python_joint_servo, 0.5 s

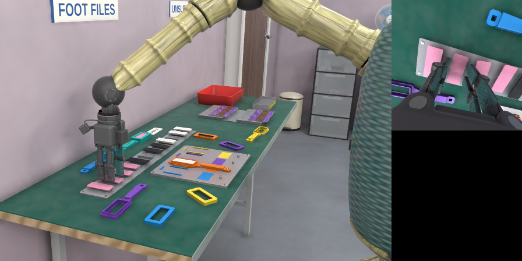R joints 119 -3 36 79 -40 -51 42, 819 106 37, 1 0 -100, 11 -99 0, 37. Torso joints 535. Camera 108 985 503, 43 -85 -29, -89 -46 3
arm.servo_j([2.070, -0.052, 0.629, 1.382, -0.693, -0.894, 0.741])
arm.gripper.move(0.037)
torso.move(0.535)

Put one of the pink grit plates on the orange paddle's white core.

arm.servo_j([2.057, -0.055, 0.624, 1.377, -0.697, -0.885, 0.733])
arm.gripper.move(0.026)
